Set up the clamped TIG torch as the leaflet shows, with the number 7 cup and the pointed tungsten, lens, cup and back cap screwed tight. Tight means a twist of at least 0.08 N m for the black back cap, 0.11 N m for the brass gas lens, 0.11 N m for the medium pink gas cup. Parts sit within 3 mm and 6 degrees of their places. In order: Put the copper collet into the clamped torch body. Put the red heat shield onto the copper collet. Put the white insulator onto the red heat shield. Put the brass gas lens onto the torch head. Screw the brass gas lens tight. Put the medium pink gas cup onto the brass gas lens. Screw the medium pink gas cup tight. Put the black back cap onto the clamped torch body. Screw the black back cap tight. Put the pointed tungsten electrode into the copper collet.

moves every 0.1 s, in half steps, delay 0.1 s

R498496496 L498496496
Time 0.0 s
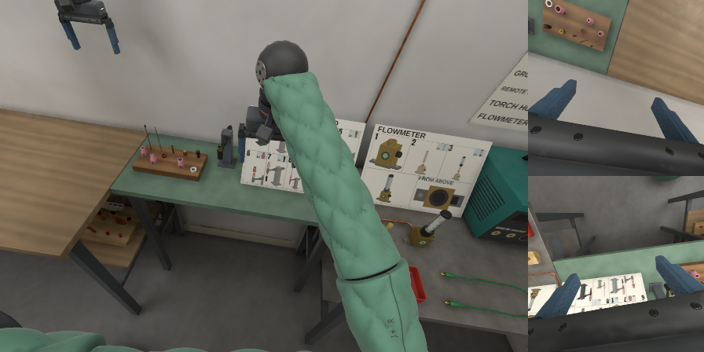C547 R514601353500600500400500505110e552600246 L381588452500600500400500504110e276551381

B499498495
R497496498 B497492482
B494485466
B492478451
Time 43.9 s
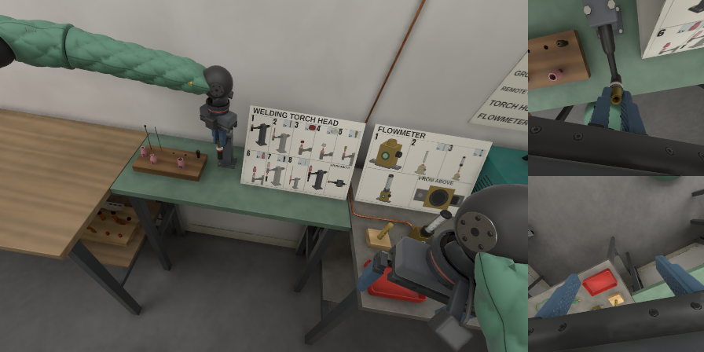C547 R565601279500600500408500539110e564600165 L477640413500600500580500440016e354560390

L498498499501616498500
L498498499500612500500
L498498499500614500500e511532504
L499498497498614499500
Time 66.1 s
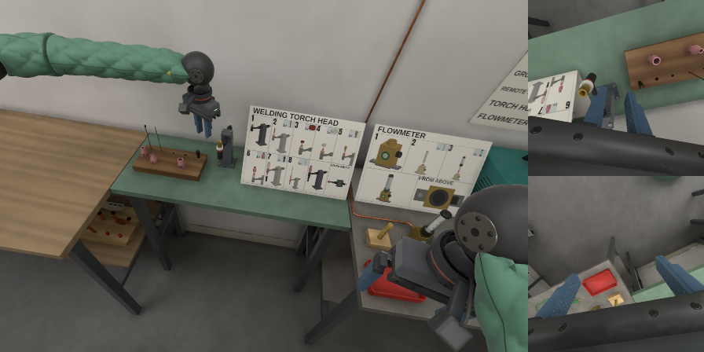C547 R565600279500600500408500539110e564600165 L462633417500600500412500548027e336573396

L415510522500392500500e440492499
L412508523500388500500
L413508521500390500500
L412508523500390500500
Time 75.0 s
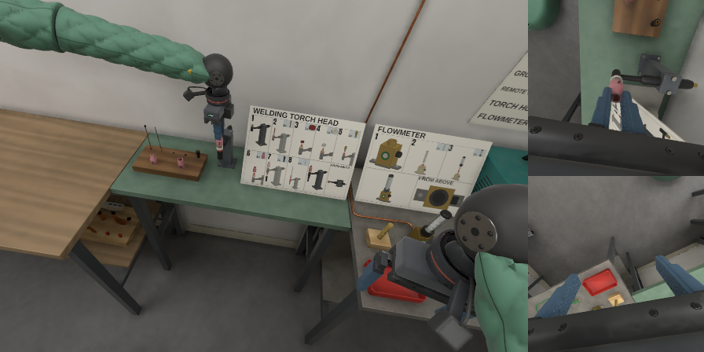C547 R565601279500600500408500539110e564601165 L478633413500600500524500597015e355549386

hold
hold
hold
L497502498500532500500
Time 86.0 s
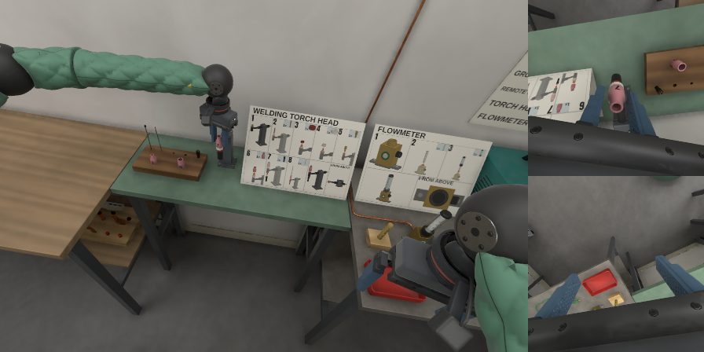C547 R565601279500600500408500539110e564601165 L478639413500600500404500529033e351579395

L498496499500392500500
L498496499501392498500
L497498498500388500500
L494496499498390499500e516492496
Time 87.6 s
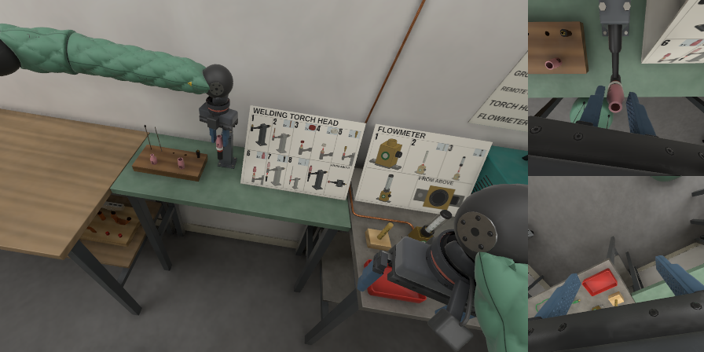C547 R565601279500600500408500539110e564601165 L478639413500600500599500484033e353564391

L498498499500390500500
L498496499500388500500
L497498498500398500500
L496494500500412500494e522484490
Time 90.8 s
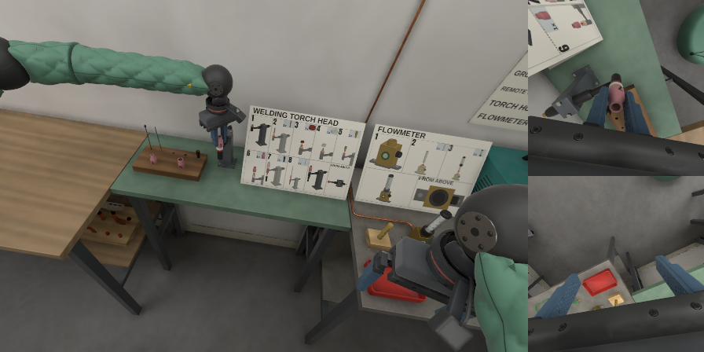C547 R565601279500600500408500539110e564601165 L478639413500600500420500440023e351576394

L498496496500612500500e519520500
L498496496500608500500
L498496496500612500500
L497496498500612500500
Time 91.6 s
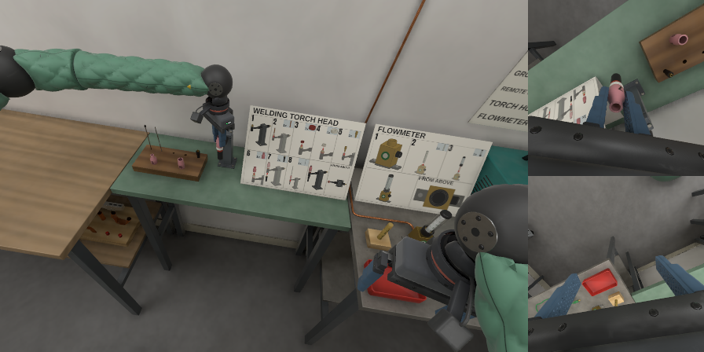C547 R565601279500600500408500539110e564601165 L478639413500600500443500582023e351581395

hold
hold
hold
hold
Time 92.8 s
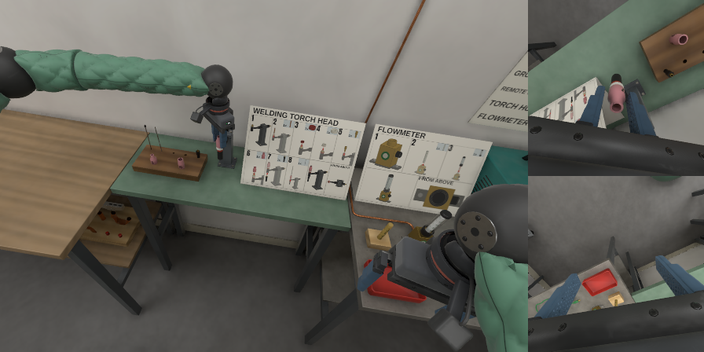C547 R565601279500600500408500539110e564600165 L478639413500600500430500572033e351581395

L497498498500390500500
L498498499500390500500e519494495
L498496499500390500500
L498494499501390498500
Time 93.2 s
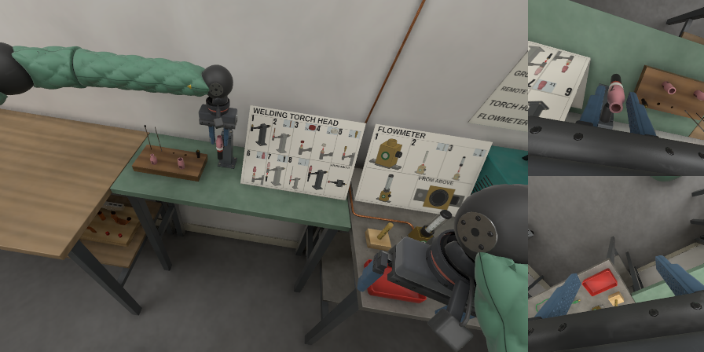C547 R565601279500600500408500539110e564600165 L478640413500600500400500499033e351578394

L496496500501388498500
L494498499498388499500e516492496
L497498498498390499500
L498496499500388500500
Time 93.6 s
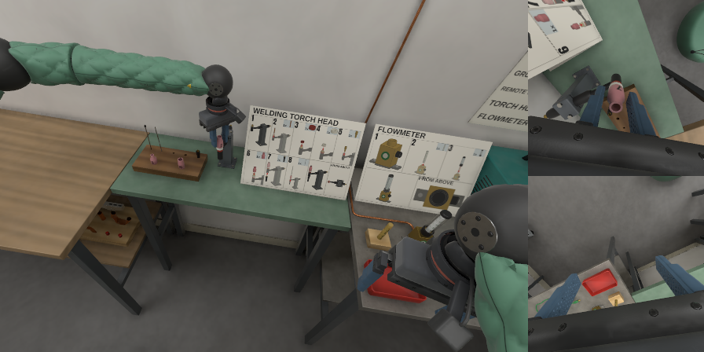C547 R565601279500600500408500539110e564600165 L477640413500600500432500427033e351575394

L497496498500392500500
L497496498500392500500
L497496498500390500500e520488493
L498496499500390500500
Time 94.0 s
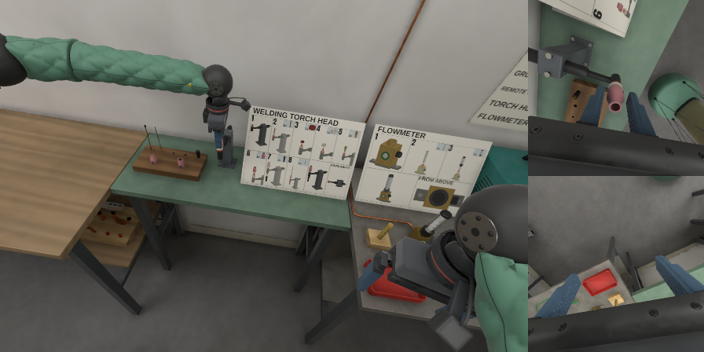C547 R565601279500600500408500539110e564601165 L478639412500600500517500402033e352571393

L498496499500390500500
L496496500500390500500
L496498500500390500500
L497496498500390500500e521484492
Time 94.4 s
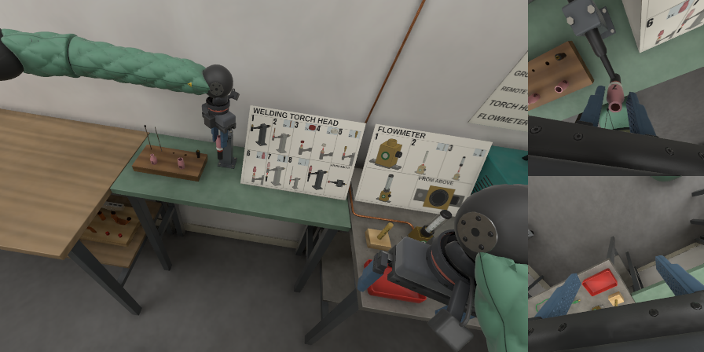C547 R565601279500600500408500539110e564601165 L478639413500600500583500445033e352567392

L498496499500388500500
L498494499500390500500
L497498498500388500500
L497496498500390500500
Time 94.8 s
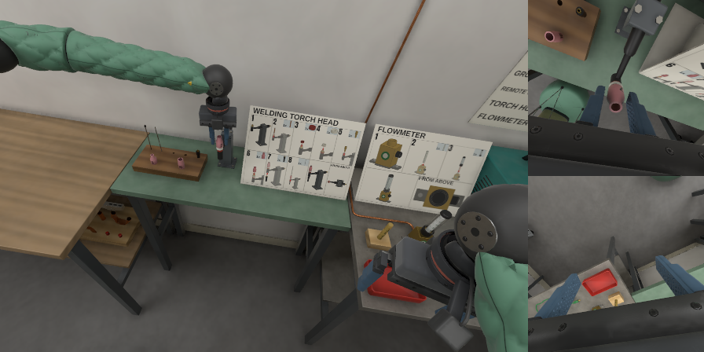C547 R565601279500600500408500539110e564601165 L478639413500600500599500514033e353563391

L497498498500400500500
L498496499500412500494e525484489
L497496498500444500500
L497496498500478500494
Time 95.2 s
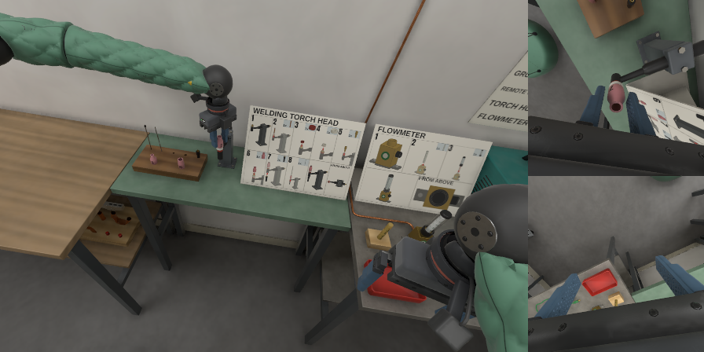C547 R565601279500600500408500539110e564601165 L478640413500600500564500577033e354558389

L496498500
L497496501500500500494
hold
L497496498500500500494
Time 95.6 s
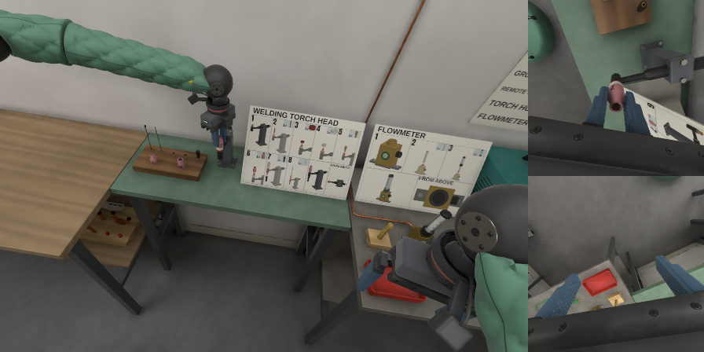C547 R565601279500600500408500539110e564600165 L478639413500600500556500583024e355557389

hold
L497496498500500500494
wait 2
L497496498500534500500
L497496498500572500500
L497496498500598500500
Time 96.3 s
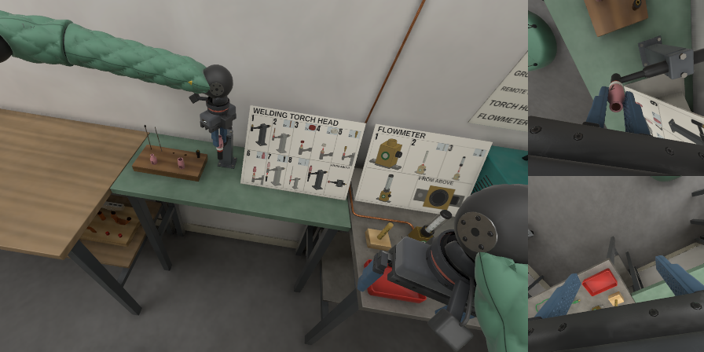C547 R565601279500600500408500539110e564601165 L478639413500600500569500573023e354557389

L497496498500608500500
L497496498500614500500
L498496499500614500500
L498496499498616499500e511532504
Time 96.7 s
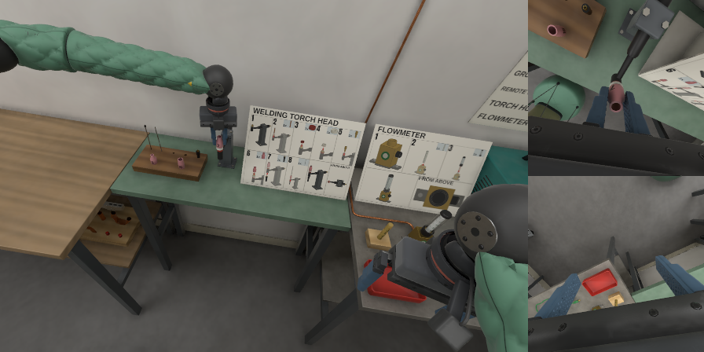C547 R565601279500600500408500539110e564601165 L478639413500600500600501491023e353565392

L498496499498614499500
L498496499501616498500
L498496499501616498500
L498496499501616498500
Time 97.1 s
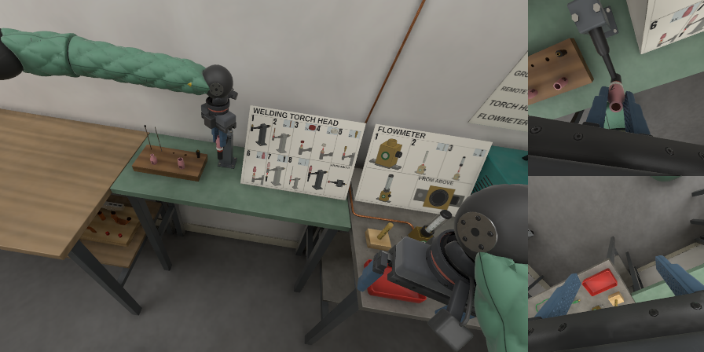C547 R565601279500600500408500539110e564601165 L477639413500600500568500426023e352568392

L498496499500612500500
L498496499500608500500e513524501
L498496499498610499500
L498496499498610499500
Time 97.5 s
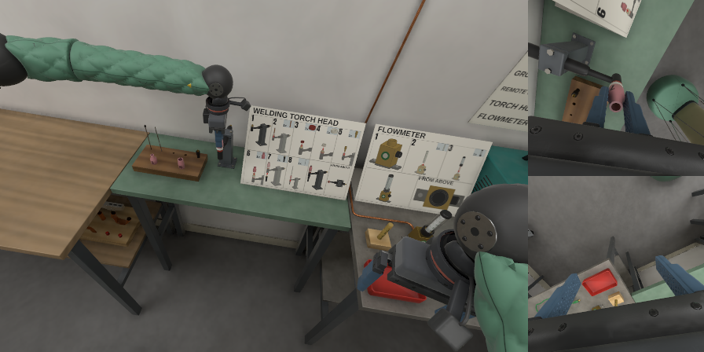C547 R565601279500600500408500539110e564601165 L478639413500600500491500400023e352572393

L497498498500608500500
L497498498501612498500e513522501
L497498498500614500504
L497498498500610500500
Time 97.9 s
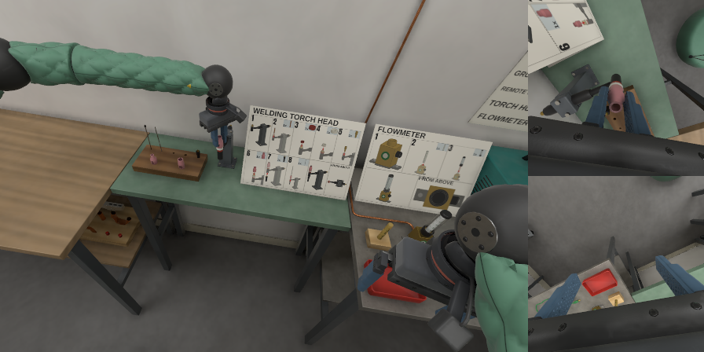C547 R565601279500600500408500539110e564601165 L478639413500600500417500445024e351577394

L498498499500612500500
L498498499500612500500e517516498
L497498498500604500500
L498498499500592500513
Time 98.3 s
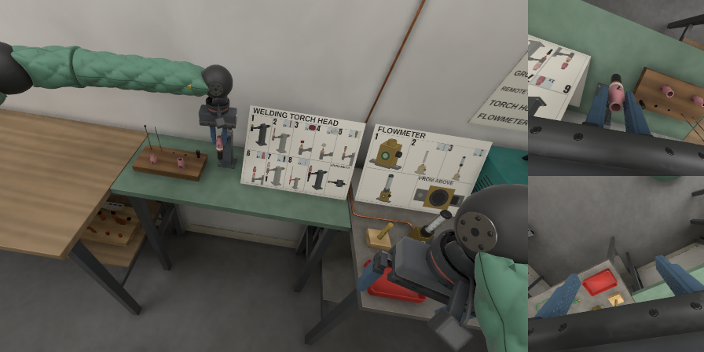C547 R565601279500600500408500539110e564601165 L478639413500600500401500511024e351579395

L498498499500568500500
L497498498500530500500
hold
hold
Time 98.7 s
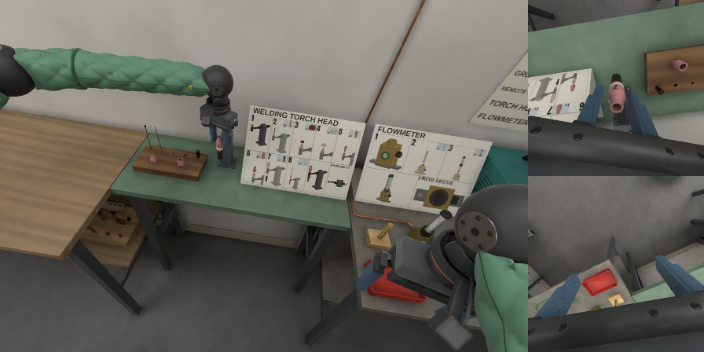C547 R565601279500600500408500539110e564601165 L478640413500600500413500549037e351580395

L497494498501500498494
L497480498
L497460498500500500494
L498434499500500500496
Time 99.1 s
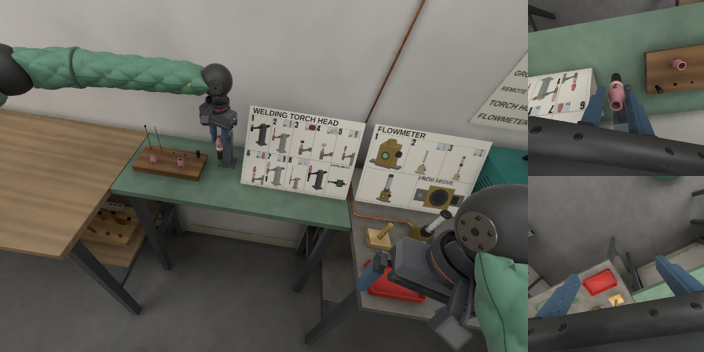C547 R565601279500600500408500539110e564601165 L478637413500600500413500549031e351580395

L498416499
L497426498
L497448498
L496474500
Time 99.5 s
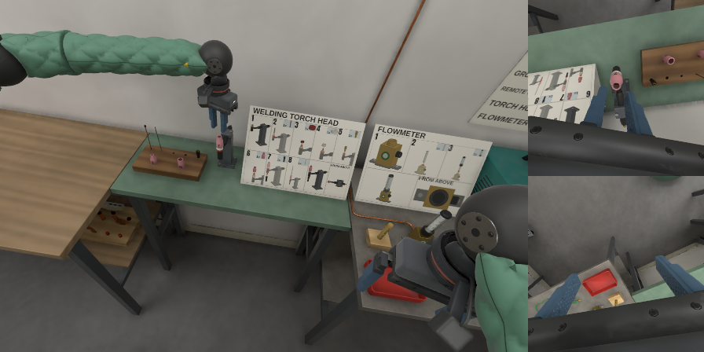C547 R565601279500600500408500539110e564601165 L478623412500600500413500549027e351573394

hold
hold
hold
hold
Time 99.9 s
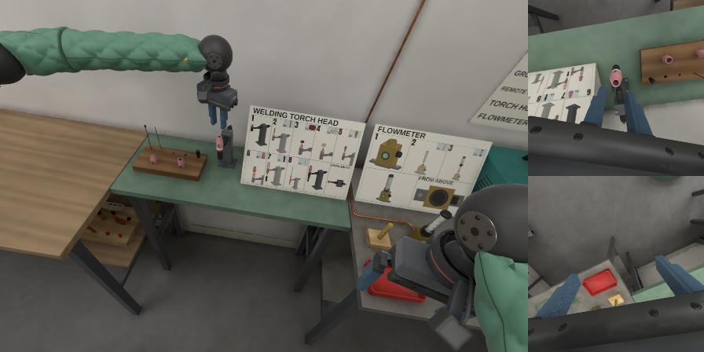C547 R565601279500600500408500539110e564601165 L478621413500600500413500549027e351571393

L498496496
L501496494498500496500e518500497
L506498490494498494500e518500497
L511498486493498491500e517508498
L517498480491498488500e514508499
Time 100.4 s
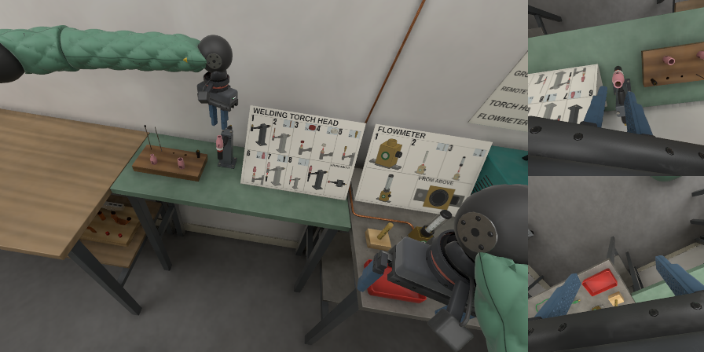C547 R565600279500600500408500539110e564601165 L479621411503600498412504548027e351571393

L520496474489496484500e510504499
L524492470487496483500e510508499
L528492465484494479500e509510501
L532488461479492476500e504508500
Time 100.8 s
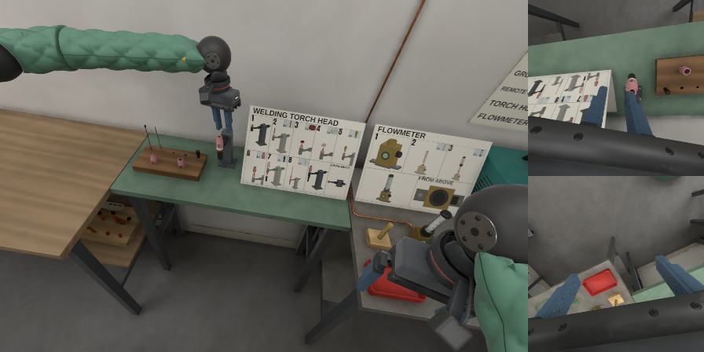C547 R565601279500600500408500539110e564601165 L483621407513599491412515546027e350570393

L535484460479490473500e504506500
L539478458475488471500e506510501
L541472454472486469500e503508502
L544464454470484468500e503510502
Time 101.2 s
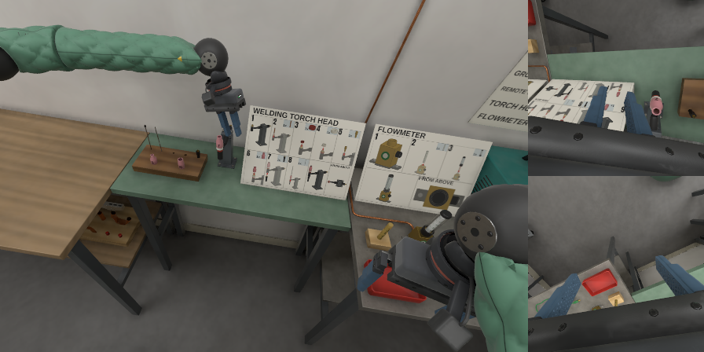C547 R565601279500600500408500539110e564601165 L493618397534591475415541533027e347570394

L544456456468482467500e502506501
L542450460464478467500e499508502
L544442465461474468500e496510502
L541436473459472467500e498514503
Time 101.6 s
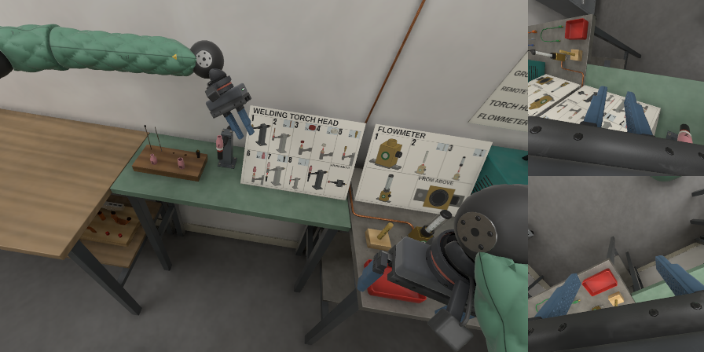C547 R565601279500600500408500539110e564601165 L503609389558573462424565508027e344569394

L539430481457468467500e496510502
L535430493454466468500e492510502
L530428504453464470500e494512503
L525428517449460472500e495514504
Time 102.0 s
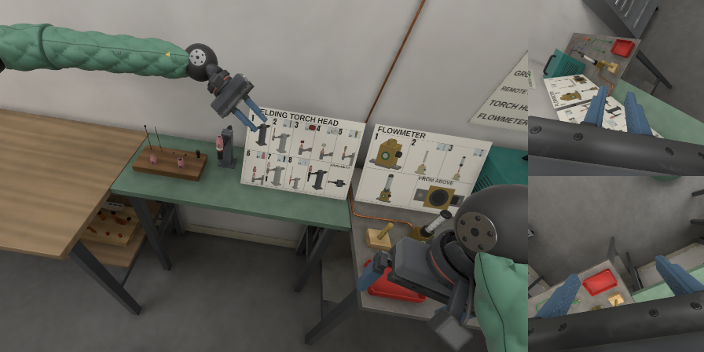C547 R565601279500600500408500539110e564601165 L512595386580544460443576470027e340568394

L520430528447456476500e494512503
L513440540446454477500e496510502
L509448547442452480500e496510502
L502458555441452486500
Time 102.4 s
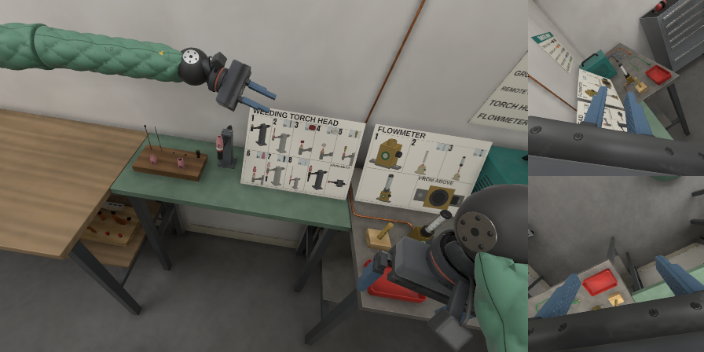C547 R565601279500600500408500539110e564601165 L516583392595519475468566432027e337568394

L497468556439452489500
L491482562435450492500
L485498561432448493500e507502500
L477514558433448495500e509506501
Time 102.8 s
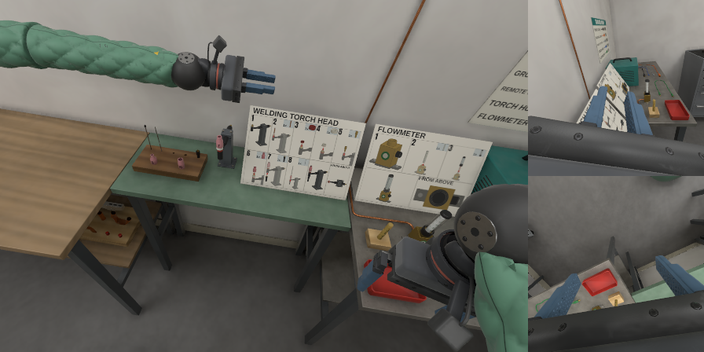C547 R565601279500600500408500539110e564601165 L516577406599506509507523403027e334565394

L469530556434446498500
L461542551436446502500
L452552542440446504500
L445558535443448506500
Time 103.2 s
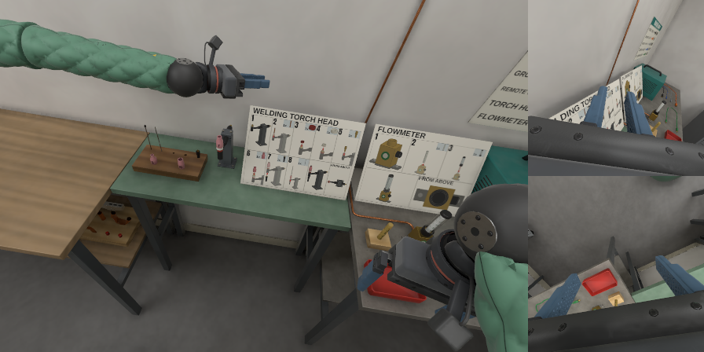C547 R565601279500600500408500539110e564601165 L511584416592515537540482410027e333564394

L438568531448448509500
L432572525455450513500e516488496
L427576522462450517500e519488495
L423574520472452520500e518492497
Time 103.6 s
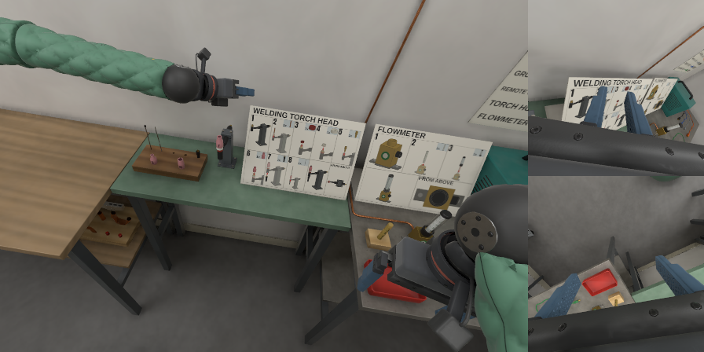C547 R565601279500600500408500539110e564601165 L498598423572538559570457443027e332561393

L420572518480456523500
L420564518485462526500
L420560518488466528500
L424552515491470527500
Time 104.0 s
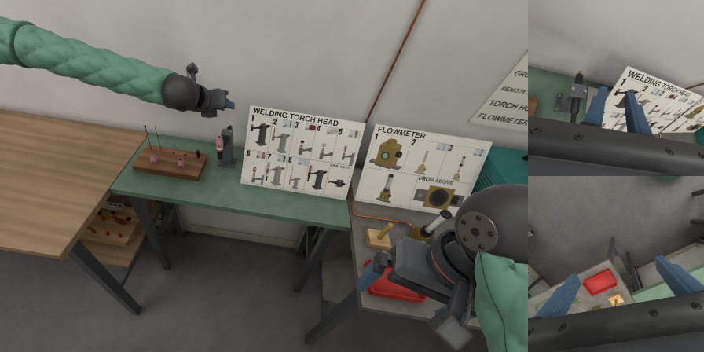C547 R565601279500600500408500539110e564601165 L480615428540560570591464479027e333559393

L425548514493472528500
L430540512496476526500e520512502
L437534509499480525500e520514502
L441530509497482524500e520512502
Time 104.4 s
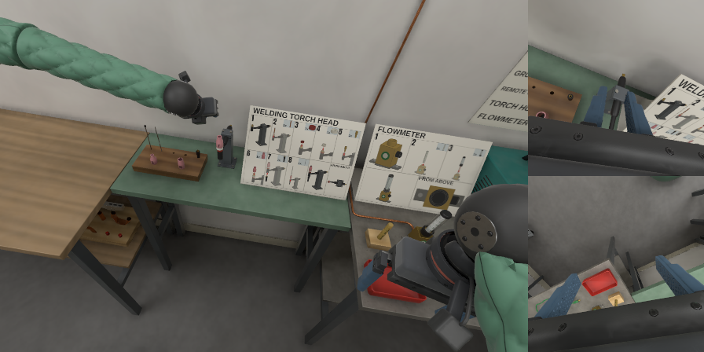C547 R565601279500600500408500539110e564601165 L467624430517567572598479496027e333559393

L450520506498484520500e520512502
L456516504500488516500e518508501
L464514502499490513500e518508501
L474506501498492511500e518508501
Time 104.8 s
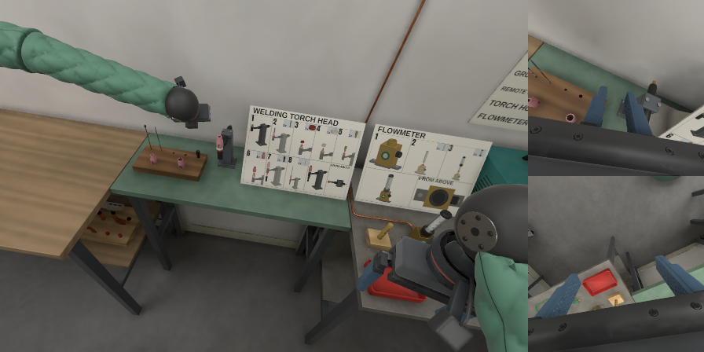C547 R565601279500600500408500539110e564601165 L455631432497569572600495508027e334560393

L481504500500496507500
L488500500500498504500
hold
hold
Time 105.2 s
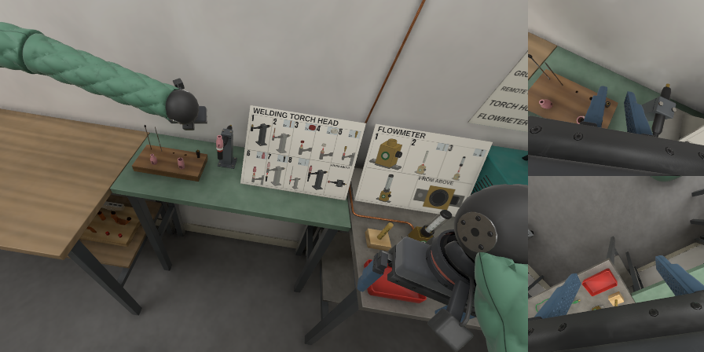C547 R565601279500600500408500539110e564601165 L452632432492569571599500511027e334560393

hold
L497510498
L497524498
L498546499
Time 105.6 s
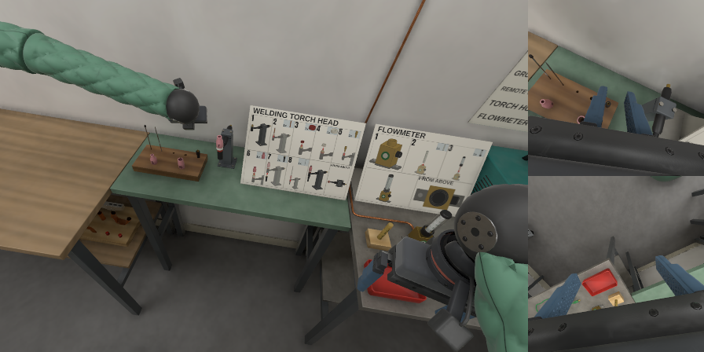C547 R565601279500600500408500539110e564600165 L452633432491570571599500512027e334560393

L498564499
L498578499
L498580499e528546507
L499578497501500498500
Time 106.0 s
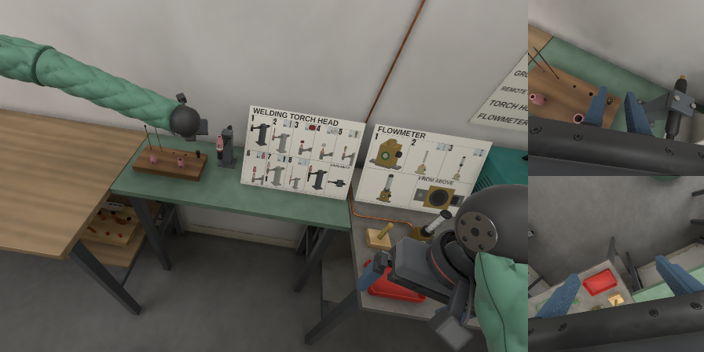C547 R565601279500600500408500539110e564600165 L452646432491570571599500512027e336568395

L498578496
L497576498
L496572500
L497556498
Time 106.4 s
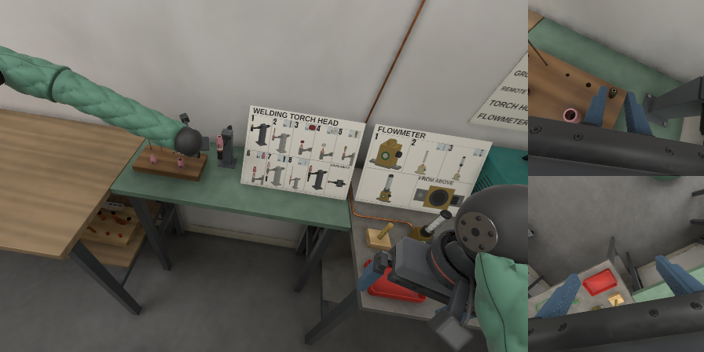C547 R565601279500600500408500539110e564601165 L453665432492570571599500512027e340580396

L498534499
L498514499e519514500
Le517504498
hold
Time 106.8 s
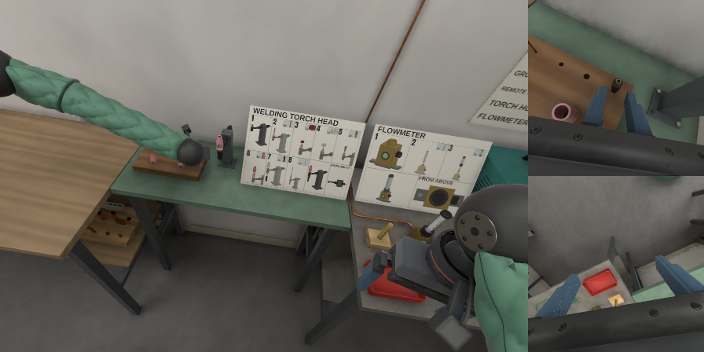C547 R565601279500600500408500539110e564601165 L452672432491569571599500512027e341582396

hold
hold
hold
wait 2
L498496499
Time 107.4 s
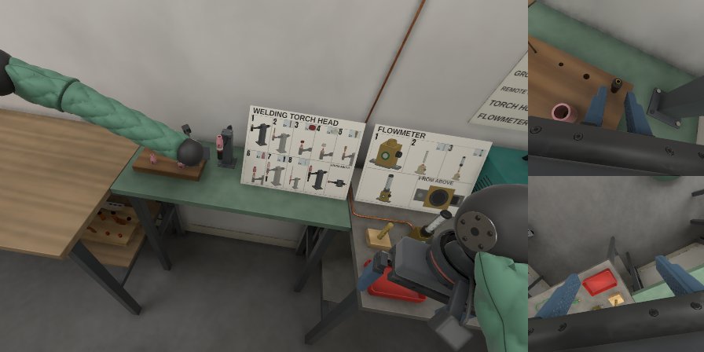C547 R565601279500600500408500539110e564601165 L453672432492569571599500512027e341582396

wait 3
L497504505
L496510511
L493518519
L493522524
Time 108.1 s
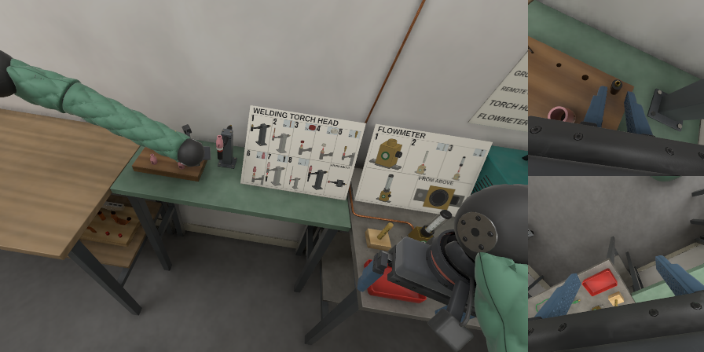C547 R565601279500600500408500539110e564601165 L452674434492570571599500512027e341583397

L494520522
L496514514
L496506507
hold
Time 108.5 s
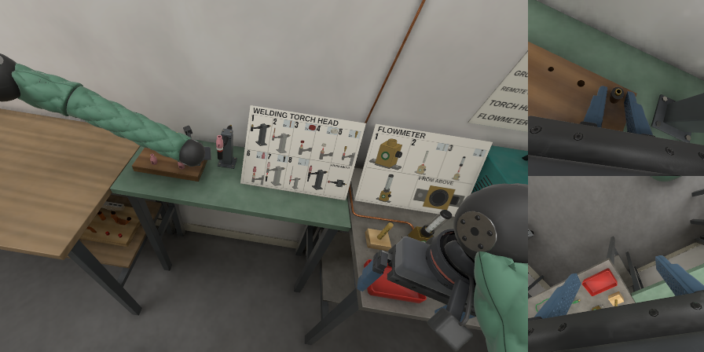C547 R565601279500600500408500539110e564601165 L452678438492570571599500512027e341586397

hold
L497496498500500500492
hold
hold
L498496499500500500492
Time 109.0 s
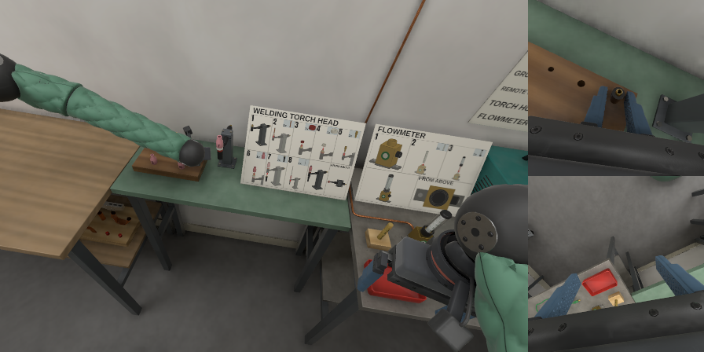C547 R565601279500600500408500539110e564601165 L452678438492570571599500512019e341586397

hold
L498496499500500500494
hold
L497498498500500500494
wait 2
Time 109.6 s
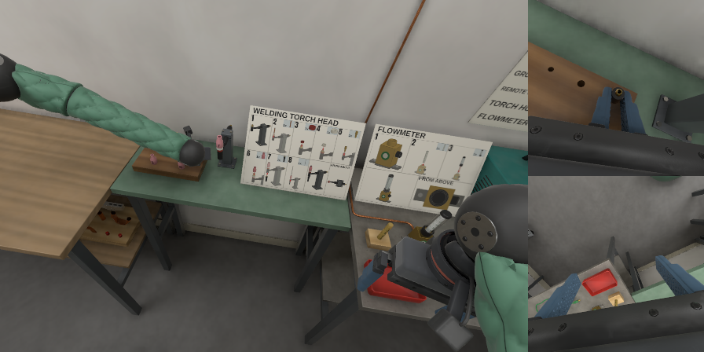C547 R565601279500600500408500539110e564601165 L452678438491570571599500512015e341586397

hold
L498488499
L498476499
L498458499
L498444496501502498500
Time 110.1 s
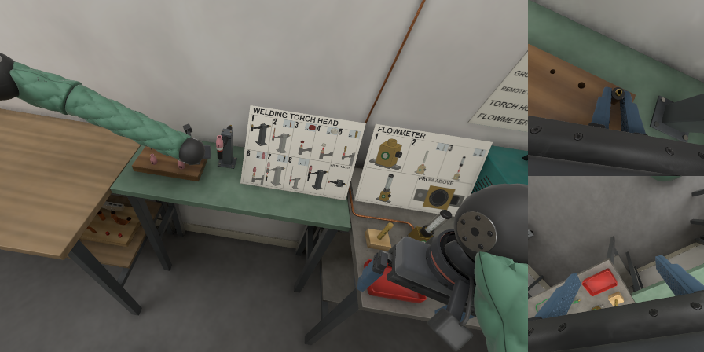C547 R565601279500600500408500539110e564601165 L452674438491570571599500512015e340584397

L505440484501512498500e495468497
L515448471500526500500
L527468451500544500500
L537488434500558500500
